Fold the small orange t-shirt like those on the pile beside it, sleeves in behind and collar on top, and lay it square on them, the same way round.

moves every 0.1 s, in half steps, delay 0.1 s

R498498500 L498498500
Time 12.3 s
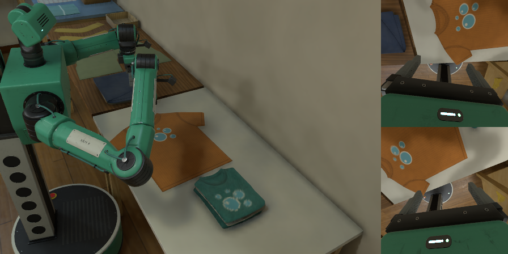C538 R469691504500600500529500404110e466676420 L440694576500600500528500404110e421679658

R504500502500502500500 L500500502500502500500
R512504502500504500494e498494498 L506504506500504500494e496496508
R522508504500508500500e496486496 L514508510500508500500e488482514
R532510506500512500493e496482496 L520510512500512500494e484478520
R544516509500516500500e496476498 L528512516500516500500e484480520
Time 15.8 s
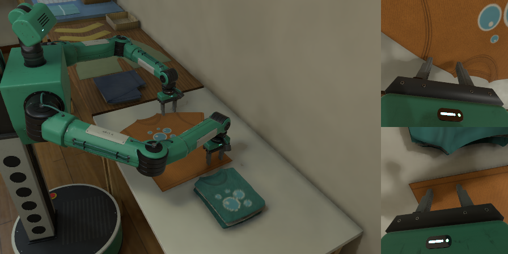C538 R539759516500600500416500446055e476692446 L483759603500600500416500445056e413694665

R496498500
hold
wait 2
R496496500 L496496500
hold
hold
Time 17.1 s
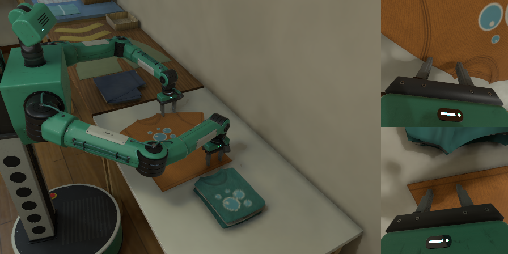C538 R539762516500600500416500446055e476694446 L483761603500600500416500445056e413695665

R498510500
R498506498 L498500500
R498506498 L498502500
hold
hold
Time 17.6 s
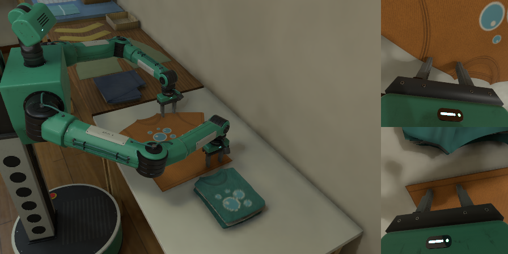C538 R539763516500600500416500446055e476694447 L482761603500600500416500445056e413696665

L500502498
R498508498
L498502500
R498506498
L500502500
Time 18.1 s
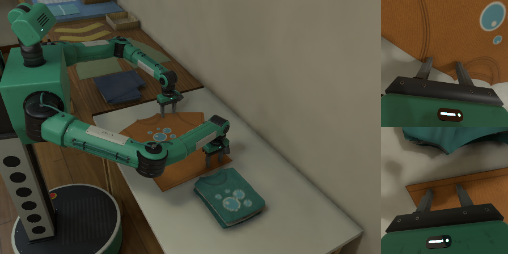C538 R539763516500600500416500446055e476694447 L482762602500600500416500445056e413696664

L500502500
hold
L498500500
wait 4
L498502500
L498504500
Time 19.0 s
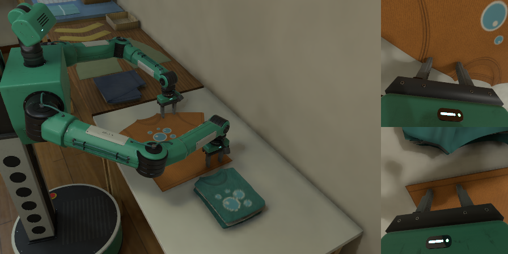C538 R539763516500600500416500446055e476694447 L482763603500600500416500445056e413696664

hold
L500500498
L500502498
L498504500
hold
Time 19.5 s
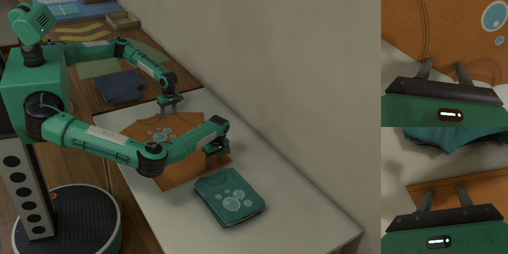C538 R539763516500600500416500446055e476694447 L483764602500600500416500445056e413697664

hold
L498504500
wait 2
R498506498500500500495 L498504500502502500495
hold
L498504500500500500500
hold
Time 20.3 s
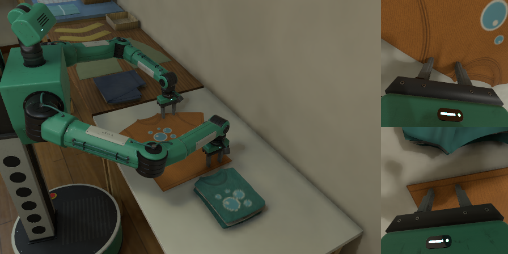C538 R539763516500600501416501445050e476694447 L482764602500600500416500446051e413697664

R498506500498500500495 L498504500500500500495
hold
hold
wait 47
R496508498500500502495 L498506500500500500495
R496506498
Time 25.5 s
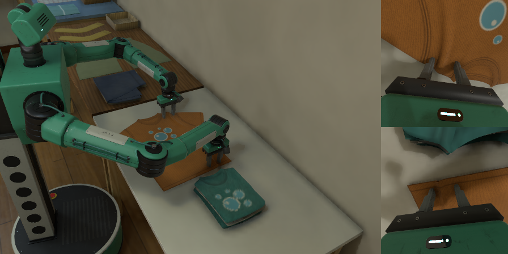C538 R539763516501600500416500446045e476694447 L482764602500600500416500446046e413697664

L498504500500500500497
R498506498500500500500
R498508498500500500495 L498504500500500500497
hold
R498506498500500500497
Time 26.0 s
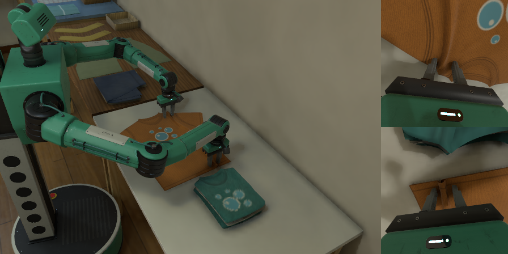C538 R539763516500600500416501446036e476694447 L482764602500600500416500445036e413697664

hold
R498506498500500502497 L498504500500500500495
hold
R498508500498500500495 L500504502500500500495
hold
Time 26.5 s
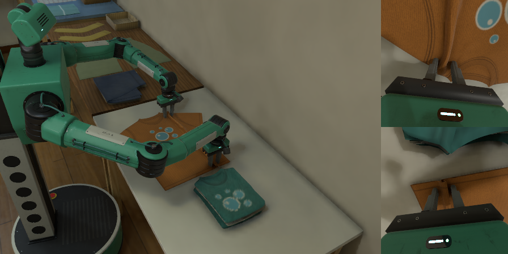C538 R539763516500600500416500446025e476694447 L482764602500600500416500445026e413697664

R496506498 L498506500500500500497
hold
L498504500
hold
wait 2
L498504500502500500505
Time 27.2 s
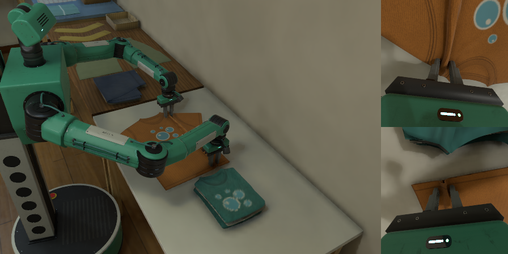C538 R539763516500600500416500445025e476694447 L483764602500600500416500445023e413697664

hold
R498508498 L498504500500500500497
hold
R498506498
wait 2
L498506500
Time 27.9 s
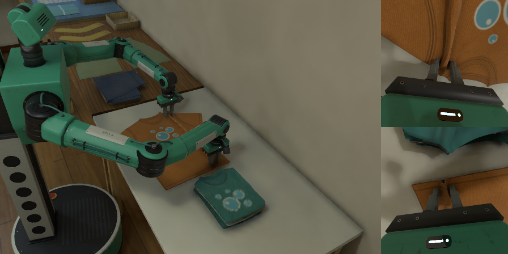C538 R539763516500600500416500445025e476694447 L483764602500600500416500445025e413697664

hold
L498504500
R498508498
hold
hold
R498506498
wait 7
R498508498
hold
R498506498
L498506500
hold
L498504500
hold
R498508498
hold
R498506498
hold
hold
hold
L498506500
hold
L498504500
R498508498
hold
R498506498
hold
hold
R498508498500500500495 L498506500500500500495
hold
R498506498 L498504500
hold
hold
hold
hold
hold
R498508498
hold
R498506498
hold
L498506500
hold
R498508498 L498504500
hold
hold
R498506498
hold
hold
hold
hold
hold
R498508498 L498506500
hold
L498504500
R498506498
hold
hold
hold
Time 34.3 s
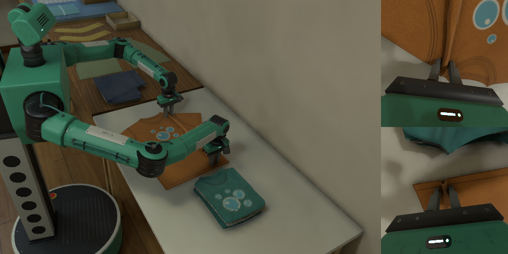C538 R539763516500600500416500445020e476694447 L483764602500600500416500445020e413697664

R498508498
hold
L498506500
R498506498
L498504500
hold
hold
R498508498
hold
R498506498
hold
L498506500
hold
R498508498 L498504500
hold
hold
R498506498
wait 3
R498508498500500500495 L498506500500500500495
hold
R498506498 L498504500
R498506498500500502497
hold
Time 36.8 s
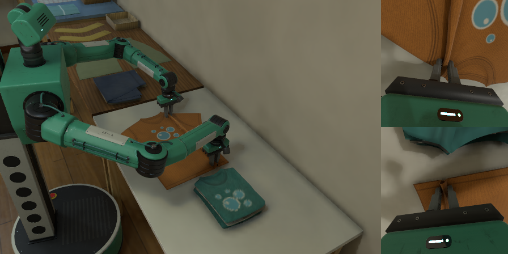C538 R539763516500600500416500445013e476695447 L483764602501600500416500445016e413697664

R496508498
R496508498498500500497 L498504502500500500495
hold
R498506498500500500500
L498506500500500502497
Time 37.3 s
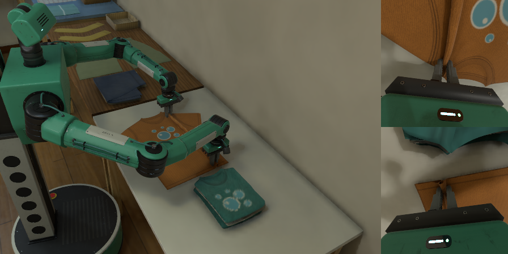C538 R539763516500600500416500445010e476694447 L483764602501600500416500445011e413697664

hold
R498508498 L498504500500500500504
R498508498500500500497 L498504500500500500497
L498504500502500500497
R498506498
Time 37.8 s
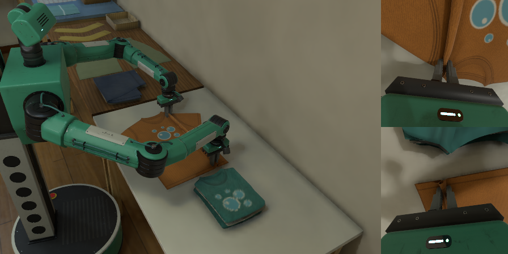C538 R539763516500600501416501445006e476695447 L483764602500600500416500445004e413697664

L498506500500500500500
L498506500500500500495
L498504500
R498508498
hold
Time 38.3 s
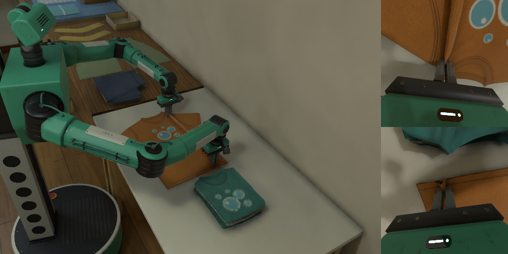C538 R539763516500600501416501445006e476695447 L483764602500600500416500445004e413697664

hold
R498506498
L498506500
hold
R498508498
L498504500
hold
R498506498
hold
L498506500
hold
R498508498 L498504500
hold
hold
R498506498
hold
L498506500
R498508498
L498504500
hold
R498506498
hold
L498506500
R498508498
L498504500
hold
R498506498
hold
hold
R498508498
L498506500
hold
R498506498 L498504500
hold
R498508498
hold
hold
R498506498 L498506500
hold
L498504500
R498508498
hold
hold
hold
R498506498
L498506500
R498508498
L498504500
hold
hold
hold
hold
hold
hold
R498506498
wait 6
R498498500
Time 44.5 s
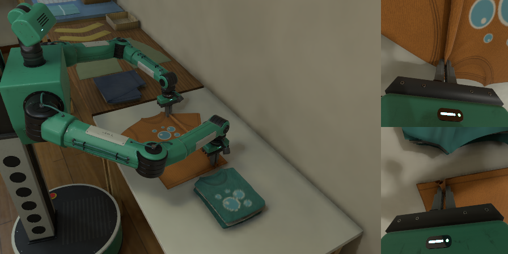C538 R539763516500600501416501445006e476695447 L483764602500600500416500445004e413697664

hold
R500500500500500500495
hold
hold
hold
R498500500500500500508
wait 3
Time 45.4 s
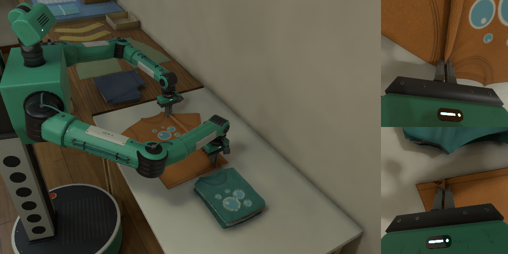C538 R539763516500600501416500445004e476694447 L483764602500600500416500445004e413697664

hold
hold
hold
hold
R498500500500500500494
R498500500500500500494
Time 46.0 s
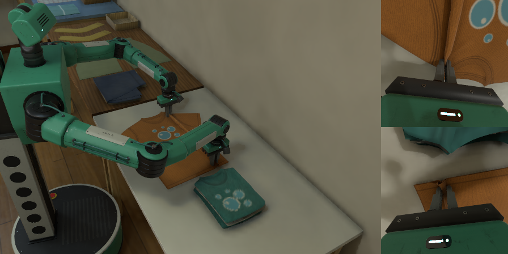C538 R539763516500600501416500445004e476694447 L483764602500600500416500445004e413697664

hold
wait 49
R498496498500500498500 L498496500500500498500
R498488498500500496500 L498486500502500496500
R496472498504500494500 L496470500504500494500
R496458498506500492500 L496456500504500492500
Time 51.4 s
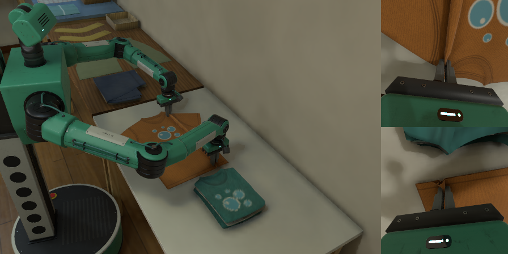C538 R539761516502600501416502445004e476694446 L483762602502600501416502445004e413697665

R498452496506500490500 L496450498506500492500
R498450500506500490500 L496450500506500492500
R498452498504502492500 L498450500506500490500
R498450498504500492500 L498450500506500490500
R498450498506500490500 L496450498506500492500
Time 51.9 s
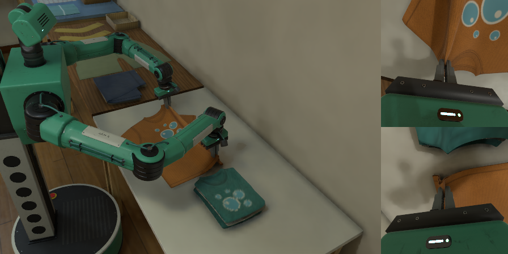C538 R538748516511599506417512446004e474689439 L482748602511599507417513446004e412691666

R496452498506500490500 L496450498506500492500e502470502
R496452498506500490500 L496450500506500490500
R498454500506500492500 L496454500506500490500
R498464500504500494500 L496466500504500494500
R498476500502500496500 L498476500502500496500
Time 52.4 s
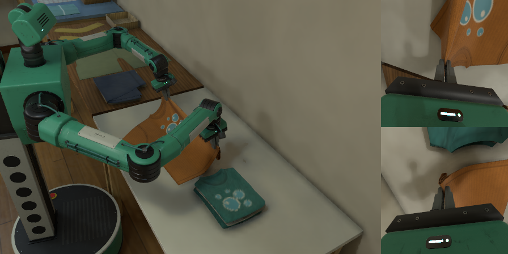C538 R538735515519597512418523447004e472684432 L481735602519597512418523447004e411683668

R498488500
L498494502502500498500
L498498502
hold
hold
hold
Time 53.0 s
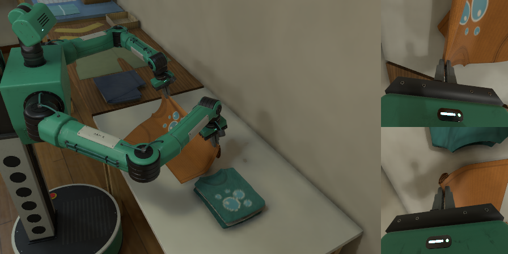C538 R538734515520597513419524447004e472684432 L482734602520597513419524447004e411682668

hold
R498492500500500498500 L498492500
R498484500502500496500 L498484500502500498500
R500474500504500496500 L498476500502500496500
R500468500504500494500 L500470502502500494500
R500462502504500494500 L502464504504500494500
R502456504504500492500 L502456504506500492500
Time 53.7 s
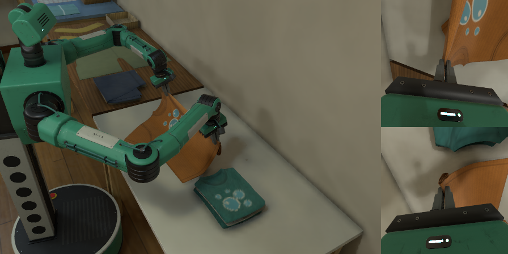C538 R538728515524596515420528448004e471682430 L482728602523596515419527448004e411679668

R504448504506500490500 L504448504506500490500
R506440504506500490500 L506442506506500490500
R508440506506500490500 L506440506508500490500e502464496
R510438508508500488500 L508440506508500488500
R510440508508502488500 L510442508506500488500
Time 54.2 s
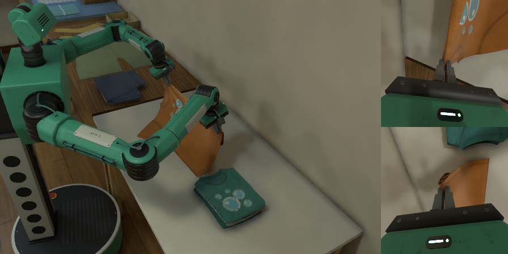C538 R540715517531593520422537449004e471678428 L484715604531593520422537449004e411672667

R510442508506502488500 L512444508506500488500
R512444510506500488500 L512444510508500490500
R512446510506498490500e502482506 L512444510508500490500
R514446510508500490500e504480510 L512448510508500488500
R514444512508500488500 L514448510506500488500
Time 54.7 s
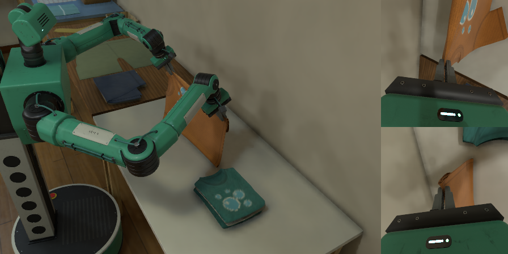C538 R544698519541587527427549452004e470672429 L488698606541587527427549453004e411663666

R514448512506500488500 L516448512506500490500
R518448512504500490500 L518448514506500492500
R522450514504500492500 L522452516506500492500e500476494
R526452518506500492500 L526452518504500490500e500476494
R530452522506500492500 L528452520506500490500
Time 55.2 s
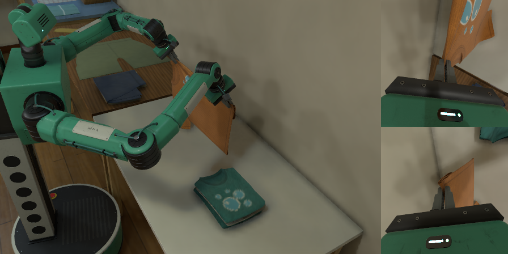C538 R549685522548582531431557455004e471669432 L493686609547583531431556455004e411658665

R532452522504500492500 L532452524506500490500
R536454524504500490500 L536456526504500492500
R538454526506502490500 L538456526504500492500
R540456526506502492500 L542454529506500490500
R542458527504500492500 L542456529506500490500
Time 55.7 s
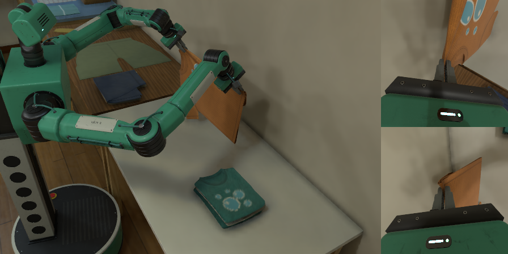C538 R560672530555576535436565459004e475663444 L504672617554577535436564458004e412653663

R538462526504500492500 L538464526504498492500
R534466524504500492500 L534468524504498494500
R528474518504500494500 L528472520504500494500
R522478514504500494500 L522478516504500494500e504492492
R516482512 L514484512e504492492
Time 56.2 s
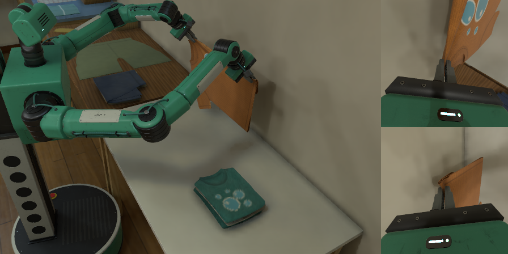C538 R571663536558572538440570461004e477660454 L515663623558572538440569461004e413650660

R510488508 L508488508502500496500
R504492504 L504492504
hold
L498498500500500500500
hold
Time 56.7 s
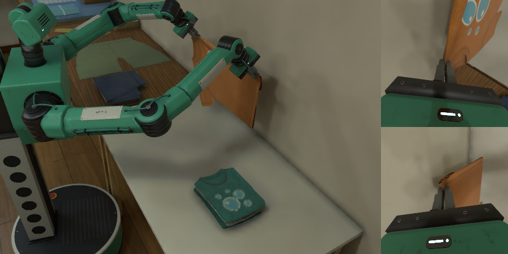C538 R573661538559571539441571461004e477659457 L517662625559571539441571461004e414649660

hold
hold
hold
hold
hold
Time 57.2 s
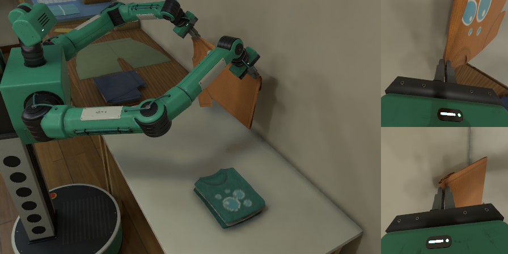C538 R573661538559571539441571462004e477659457 L517662625559571538441571461004e414649660

hold
hold
hold
hold
hold
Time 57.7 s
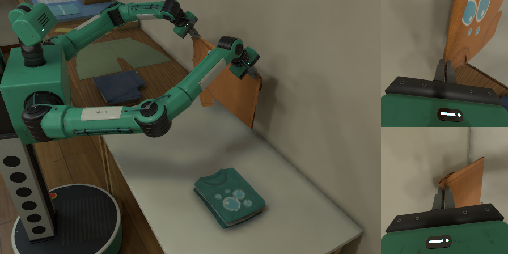C538 R573661538559571539441571462004e477659457 L517662625559571538441571461004e414649660

hold
hold
hold
hold
hold
R496506500 L496504498
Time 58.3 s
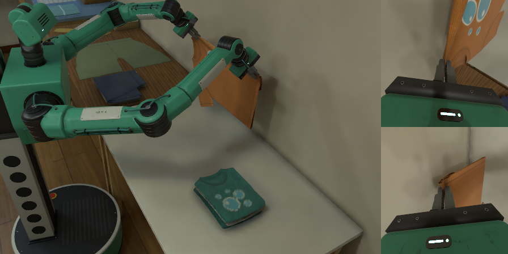C538 R573661538559571539441571462004e477659457 L517662625559571538441571461004e414649660

R496514500 L496514498
R496524498 L496524500
R496530498 L494532500
R494538496 L492540496
R490542496 L490544494
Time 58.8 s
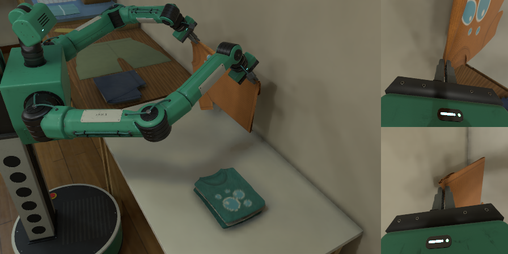C538 R572669538559571539441571462004e478663454 L516670624559571538441571461004e413653661

R486542492 L484544490
R480540488 L476540486
R466532478 L464534480e494512510
R454528471 L454528473e492508510
R448526467 L448524467e494508508
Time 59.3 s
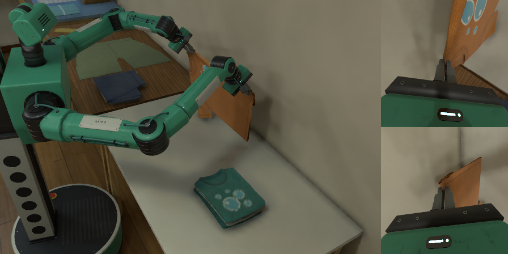C538 R567679534559571539441571462004e476668446 L510680621560571538441571461004e412657664

R446528467 L448526467
R452532471 L454532471
R460536476 L460538476
R464540478 L464542478
R464540480 L464542480
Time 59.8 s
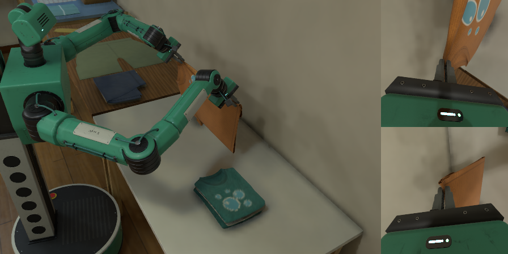C538 R554690525559570539441571462004e470675428 L497691612560571538441571461004e410661667

R462542480 L464542480
R464544480 L464544480
R464542478 L464544480e504512498
R462542478498500500500 L462542480e504514498
R462540478 L460538478
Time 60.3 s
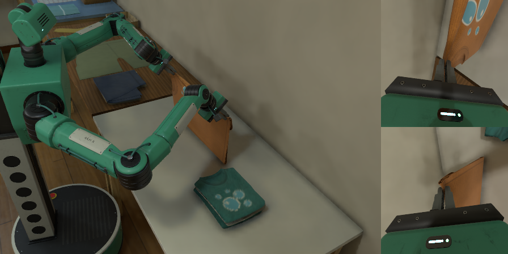C538 R545701520559570539441571462004e466679420 L489702607560570538441571461004e411665667

R462538478 L460540478
R460538476e476508468 L462540476
R460538476 L460538476
R460536476 L460536476
R460538478 L460538476
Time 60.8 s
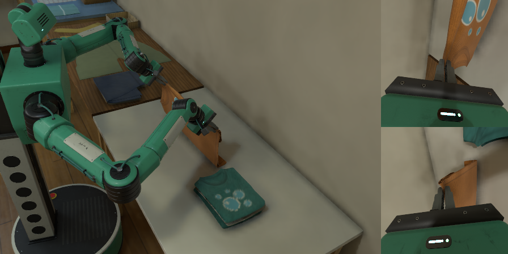C538 R534714512559571538441571461004e457684408 L477714599560571538441571461004e413672666

R460538476 L460538478
R458536475 L458538477
R458536475 L458536475
R460536476 L458538475e518514480
R460536478 L460538476e520492478
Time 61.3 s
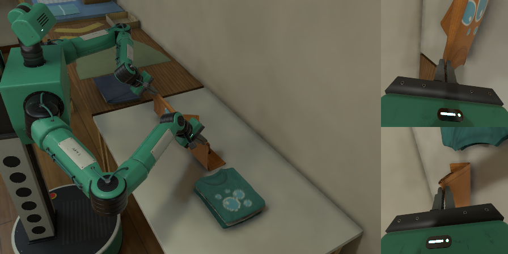C538 R523725505559571539441571461004e449687400 L466725592560571538441571461004e417678662

R458538477 L460538476500500502500e522476476
R460538476 L460536478e522476474
R460536476 L460536476e526478470
R460536478 L458538475e528490466
R460536478 L458538477e528490462
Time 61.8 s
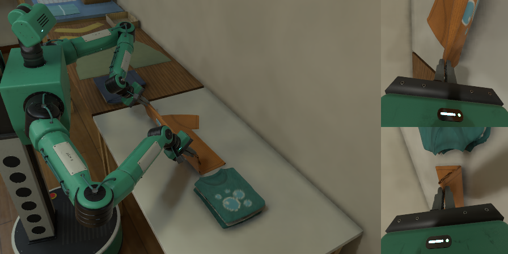C538 R513736498559571539441571461004e440689393 L456736585559571538440571461004e424673654

R460540478 L460540478e531494456
R460536478 L460538476e533492452
R460536476 L460538478e533492448
R460538476 L460538478e529514454
R460536478 L460538478e527524456
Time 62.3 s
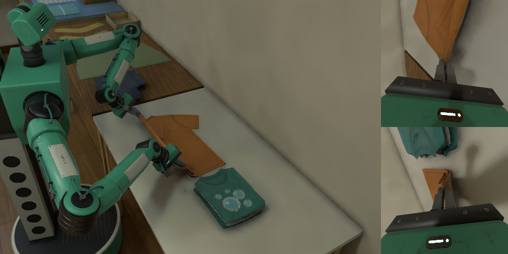C538 R503746492559571539441571461004e433689388 L446746579559571538441571462004e432671643

R460538478 L460538478e529512446
R464534480 L462534480e525514448
R466530482 L466530482
R472524484 L472526486
R478518488 L478520488e512512466
